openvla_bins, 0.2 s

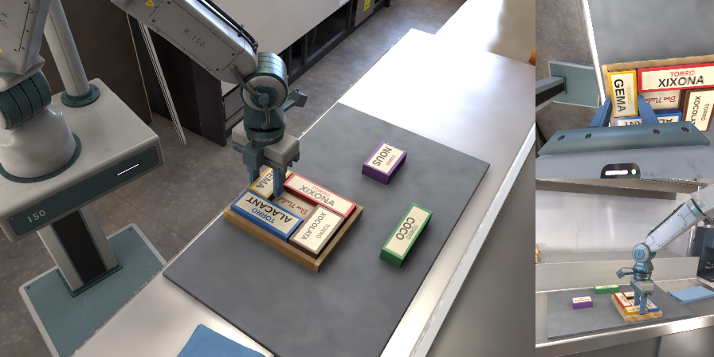R -3 9 865, 2 69 72, 81 42 -42, 44. Camera 680, -1 -69 -72

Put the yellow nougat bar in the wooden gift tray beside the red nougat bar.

128 128 128 127 128 128 125
